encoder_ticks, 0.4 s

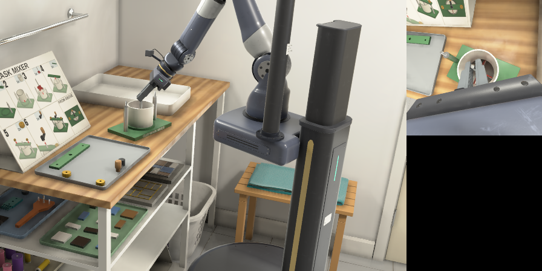R joints -21 35 116 -60 -18 -141, 461 215 126, 45 46 -77, 71 -70 0, 9. Torso joints 538. Base. Camera -926 1540 769, 59 -72 -38, -76 -65 7
1814,2451,3371,1360,1843,448,9,538,0,0,2048

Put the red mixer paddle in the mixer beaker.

1812,2453,3370,1364,1844,446,36,538,0,0,2048
